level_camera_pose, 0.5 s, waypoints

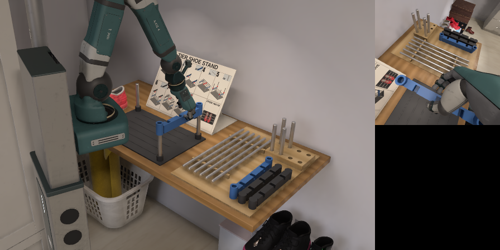R 0 746 1480, -15 77 61, 59 57 -57, 28, tips 15 25 124, 24 68 125, 7 69 125. Base. Camera 929, 1 48 88, 100 -2 0
R500687620485577561559557443028t500500500i500500500m500500500 B500500500

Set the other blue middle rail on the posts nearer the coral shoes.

R501680619485578561560556443028t500501500m500499500
